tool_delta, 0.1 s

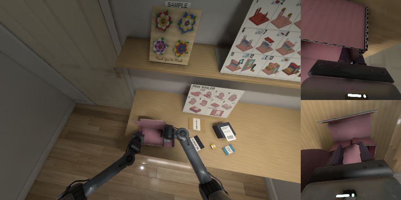R 120 869 104, 0 100 2, -9 2 -100, 49. L -89 911 143, 7 81 58, -99 1 11, 17. Base. Head 0 63. Camera 945, 0 89 45, 100 0 0

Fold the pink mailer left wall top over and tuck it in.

R500503511498500500503 L504502506499500500494 B500500500
